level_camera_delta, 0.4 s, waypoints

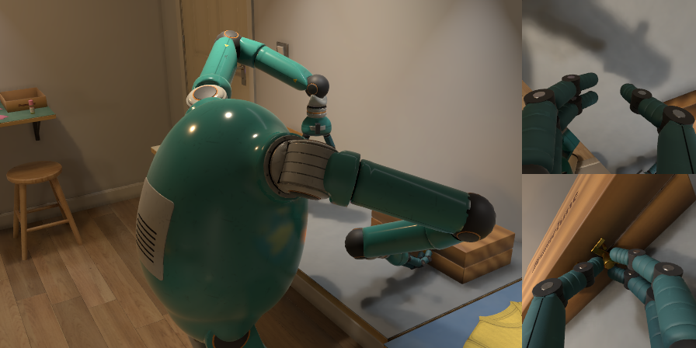R 402 745 1285, 79 38 48, 11 69 -72, 4, tips 0 -14 146, 12 9 145, -12 6 146. L 155 622 1631, 0 100 0, 100 0 1, 24, tips 0 21 146, 12 -20 147, -12 -20 147. Base. Camera 796, -1 37 93, 100 2 0

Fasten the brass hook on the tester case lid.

R502501499500500500505t500498499i500506501m500509501 L500500500500500500501t500500500i500500500m500500500 B500500500
